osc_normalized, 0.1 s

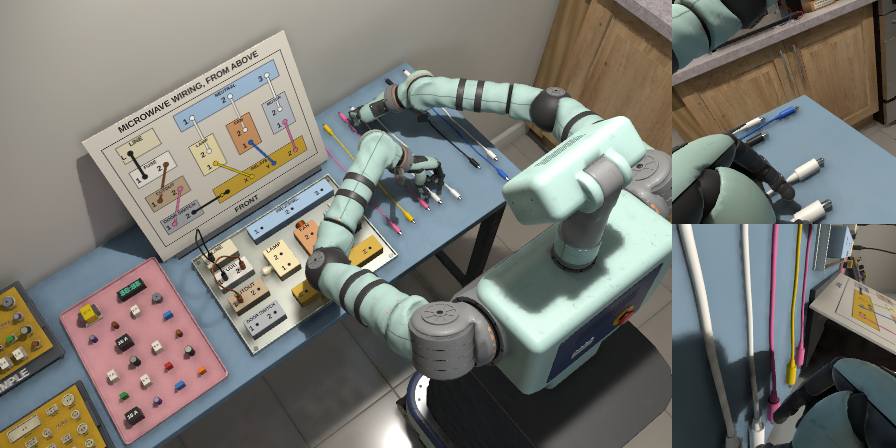R 707 -55 23, 76 -1 -65, 0 100 0, 12, tips 13 22 105, 13 56 105, 5 37 62. L 412 -52 28, -42 0 -91, 0 100 0, 11, tips 13 -22 105, 13 -56 106, 5 -37 62. Base. Camera -120 510 1289, 42 -23 -88, -58 -81 -6

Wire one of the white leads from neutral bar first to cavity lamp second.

[0.015, -0.001, -0.031, 0.000, 0.000, 0.000, 0.71, 0.000, 0.000, 0.000, 0.000, 0.000, 0.000, 0.000, 0.000, 0.000, -0.003, 0.002, -0.037, 0.000, 0.000, 0.000, 0.71, 0.000, 0.000, 0.000, 0.000, 0.000, 0.000, 0.000, 0.000, 0.000, 0.000, 0.000, 0.000]
